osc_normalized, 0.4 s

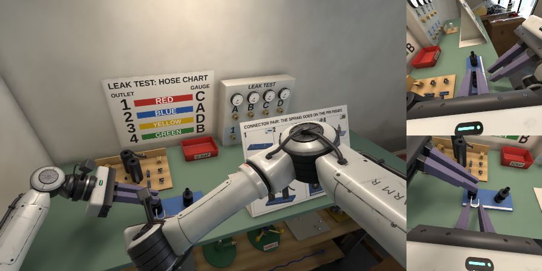R 485 24 47, 67 1 -74, 2 -100 0, 24. L 544 39 83, 5 -86 -52, -100 -5 -1, 12. Base. Camera 156 -21 553, 80 -19 -56, -23 -97 0

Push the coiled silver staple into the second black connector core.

[0.032, -0.002, -0.012, 0.001, 0.003, 0.007, 0.72, 0.000, 0.000, 0.000, 0.000, 0.000, 0.000, 0.87, 0.000, 0.000, 0.000]
